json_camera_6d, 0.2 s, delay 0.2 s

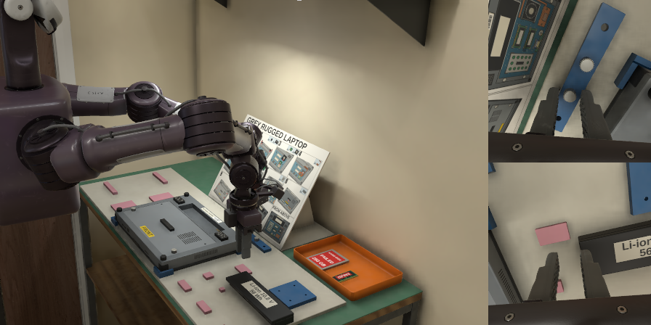R -2 215 1382, -1 93 36, 39 34 -86, 23. L 15 187 1591, -1 93 36, -63 27 -72, 23. Base. Camera 1564, 1 -93 -36
{"right": {"position": [-0.002, 0.215, 1.382], "rotation": [0.919, -0.135, 0.370, 0.394, 0.337, -0.855], "gripper": 0.023}, "left": {"position": [0.015, 0.187, 1.591], "rotation": [0.775, 0.238, -0.586, -0.632, 0.274, -0.725], "gripper": 0.023}, "base": [0.000, 0.000, 0.000]}

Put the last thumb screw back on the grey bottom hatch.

{"right": {"position": [-0.002, 0.216, 1.382], "rotation": [0.860, -0.175, 0.479, 0.510, 0.320, -0.799], "gripper": 0.023}, "left": {"position": [0.015, 0.191, 1.592], "rotation": [0.780, 0.236, -0.580, -0.626, 0.275, -0.730], "gripper": 0.023}, "base": [0.000, 0.000, 0.000]}
